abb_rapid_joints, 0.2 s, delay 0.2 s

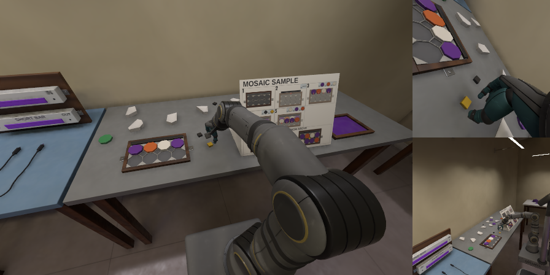R joints -19 -7 -19 114 6 38 -21, 464 20 899, -2 -8 -100, 96 27 -4, 18, tips 13 18 105, 13 61 106, 5 37 63. Torso joints 368. Base. Head -12 44. Camera 20 141 1345, 71 -15 -69, -21 -98 0
MoveAbsJ [-19.3,-7.2,-19.0,114.4,5.6,38.1,-20.8], vmax, fine, tool0;
g_MoveTo 18.1;
Set_thumb [12.6,17.9,104.8];
Set_index [13.0,60.6,105.5];
Set_middle [5.2,36.8,62.7];
Set_torso [368.2];
Set_base [0.0,0.0,0.0];
Set_head [-12.1,43.9];

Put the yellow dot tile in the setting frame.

MoveAbsJ [-20.0,-7.2,-22.8,116.6,15.8,36.1,-30.5], vmax, fine, tool0;
Set_thumb [13.3,17.8,104.8];
Set_index [12.9,60.6,105.5];
Set_middle [5.1,36.9,62.7];
Set_base [0.0,0.2,0.0];
